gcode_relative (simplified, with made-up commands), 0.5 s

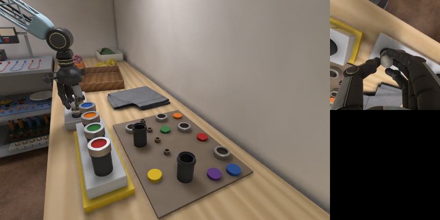R 588 -72 907, 1 0 -100, 56 83 0, 27, tips 0 -22 176, 30 12 175, 0 28 179, -30 12 175. Camera -122 -554 1279, 88 9 -46, 11 -99 2

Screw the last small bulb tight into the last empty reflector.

G91 G1 X0.0 Y1.9 Z-0.5 A-0.1 B-0.1 C-44.2 S10.8
